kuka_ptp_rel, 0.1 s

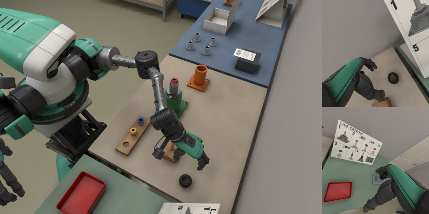R joints 155 63 -86 105 -87 115 -122, 414 -294 1235, 0 0 -100, 93 -36 0, 96, tips 15 -12 123, 21 106 124, 4 106 125, -13 107 122, -28 104 102. L joints 114 17 -87 64 65 -84 64, 693 72 1003, -1 0 -100, -96 -29 1, 68, tips 15 -5 124, 24 -88 125, 6 -88 125, -10 -40 66, -21 -39 59. Torso joints 171. Base. Camera 796 -253 1708, -36 52 -78, 81 59 1

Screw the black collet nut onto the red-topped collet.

R: PTP_REL {A1 0.01, A2 -0.08, A3 0.01, A4 -0.01, A5 0.02, A6 0.02, A7 0.05}
L: PTP_REL {A1 -1.39, A2 -1.79, A3 -0.29, A4 -2.52, A5 -0.86, A6 1.46, A7 -0.09}
